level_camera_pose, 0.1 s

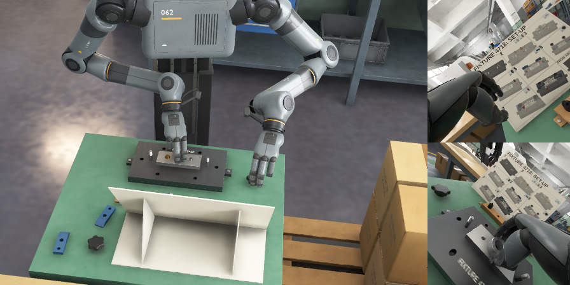R -46 1285 1377, 3 99 -13, 13 -13 -98, 33, tips 17 22 123, 26 71 125, 6 72 125, -14 42 56. L 182 1178 1172, -8 94 -33, 22 34 91, 32, tips 17 -23 124, 26 -71 125, 6 -71 125, -13 -40 67. Base. Camera 1350, 3 67 74, 100 -5 0
R488821594503599487513487402033t500500500i500500500m500500500r500500500 L545794543492594467522534591032t500500500i500500500m500500500r500500500 B500500500

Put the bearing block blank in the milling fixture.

R488821594503599487513487402019t499500500i500499500m500499500r500500501 L544796543
